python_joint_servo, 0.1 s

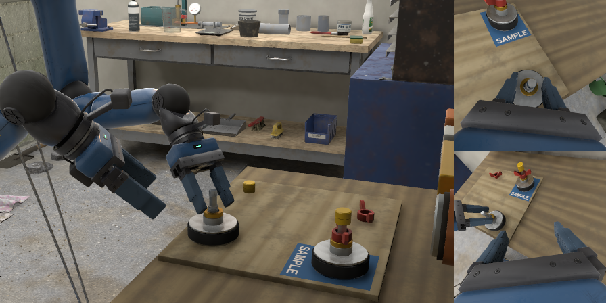R joints 28 -5 129 37 -93 140, 478 -273 986, 63 35 -69, 44 -89 -5, 94. L joints -26 2 103 13 -63 161, 523 -50 882, 51 -47 -72, -68 -73 0, 50. Torso joints 696. Camera 781 -1082 1331, -21 93 -31, 98 22 0
right.servo_j([0.485, -0.083, 2.244, 0.649, -1.631, 2.437])
right.gripper.move(0.094)
left.servo_j([-0.453, 0.035, 1.792, 0.226, -1.097, 2.819])
left.gripper.move(0.050)
torso.move(0.696)

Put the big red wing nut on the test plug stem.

left.servo_j([-0.450, 0.057, 1.886, 0.224, -1.213, 2.834])
